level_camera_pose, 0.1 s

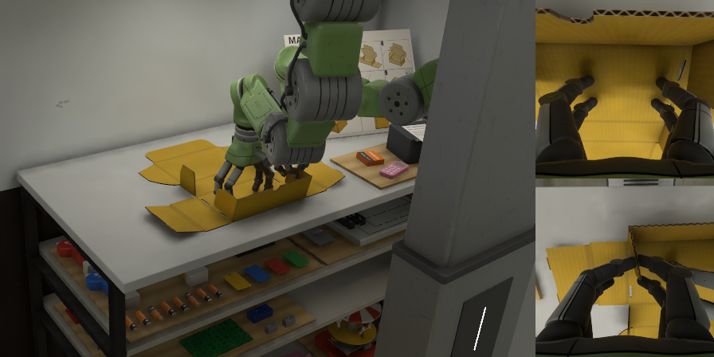R 130 771 1573, 13 98 -17, -78 0 -63, 0, tips 18 10 137, 18 22 145, -18 27 147, -18 -25 146. L 4 809 1497, -1 100 2, -77 1 -63, 86, tips 18 51 147, 18 -51 146, -18 -51 146, -18 50 146. Base. Camera 826, 3 45 89, 100 -8 0
R532693643513598483422500437000t500500500i500500500m500500500r500500500 L501702624499600502423501437086t500500500i500500500m500500500r500500500 B500500500

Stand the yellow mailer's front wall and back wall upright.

R530696646513598484422500438000t500513489i500478491m500498500r500499500 L501706623500600500422500438090t500499499i500496501r500500501
